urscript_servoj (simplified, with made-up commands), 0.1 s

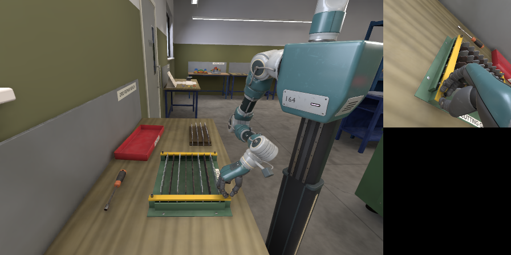R joints -10 28 -56 129 -31 -100 85, 270 -80 62, 0 -2 -100, 86 -52 1, 9, tips 16 34 124, 24 58 125, 6 57 126, -10 40 66, -22 40 59. Torso joints 879. Base. Camera 669 304 553, -47 -80 -38, -86 50 2
servoj([-0.1759, 0.4971, -0.9722, 2.2561, -0.5450, -1.7457, 1.4868])
rq_move(231)
set_thumb([0.016, 0.034, 0.124])
set_index([0.024, 0.058, 0.125])
set_middle([0.006, 0.057, 0.126])
set_ring([-0.010, 0.040, 0.066])
set_little([-0.022, 0.040, 0.059])
set_torso([0.879])
set_base([0.000, 0.000, 0.0000])

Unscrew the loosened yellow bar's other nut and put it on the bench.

servoj([-0.1707, 0.5052, -0.9786, 2.2592, -0.5393, -1.7435, 1.4879])
rq_move(246)
set_thumb([0.015, 0.037, 0.125])
set_index([0.024, 0.053, 0.125])
set_middle([0.006, 0.057, 0.125])
set_ring([-0.010, 0.040, 0.067])
set_little([-0.021, 0.040, 0.059])
